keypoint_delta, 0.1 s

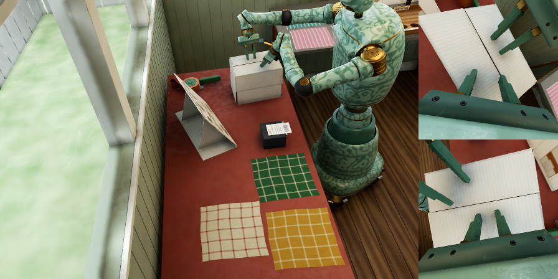R 112 1138 1799, 8 91 -41, -98 0 -19, 30. L 179 1134 1737, -40 80 44, 54 -19 82, 49. Base. Camera 1353, -8 70 71, 99 11 0

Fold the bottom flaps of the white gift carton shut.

R499503501505500501496500499 L503502507502500503496502492 B500500500
